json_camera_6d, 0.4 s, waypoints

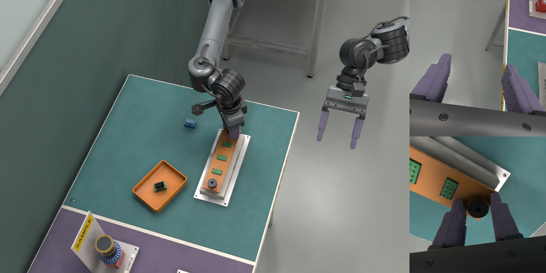R 75 -19 1461, 8 52 85, -36 -78 51, 35. L 318 7 1223, -19 96 20, -94 -24 23, 68. Base. Camera 1302, -8 -53 -85
{"right": {"position": [0.075, -0.019, 1.461], "rotation": [-0.931, 0.343, -0.126, -0.357, -0.780, 0.513], "gripper": 0.035}, "left": {"position": [0.318, 0.007, 1.223], "rotation": [-0.266, 0.145, -0.953, -0.945, -0.235, 0.228], "gripper": 0.068}, "base": [0.000, 0.000, 0.000]}

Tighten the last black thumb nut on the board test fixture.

{"right": {"position": [0.076, -0.019, 1.460], "rotation": [-0.335, 0.815, -0.473, -0.939, -0.249, 0.236], "gripper": 0.014}, "left": {"position": [0.318, 0.008, 1.223], "rotation": [-0.266, 0.145, -0.953, -0.945, -0.235, 0.228], "gripper": 0.068}, "base": [0.000, 0.000, 0.000]}
